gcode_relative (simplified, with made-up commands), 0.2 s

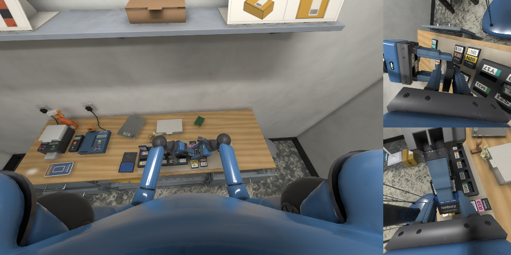R 396 -33 183, 0 71 -71, 100 0 0, 52. L 396 -13 194, 0 -71 -71, 0 71 -71, 29. Base. Camera 100 -4 947, 54 -3 -84, -6 -100 0

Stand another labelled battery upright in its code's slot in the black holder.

T1 G91 G1 X0.0 Y0.0 Z0.0 A0.0 B0.0 C0.0 S47.7
T2 G91 G1 X-0.3 Y-4.9 Z-4.8
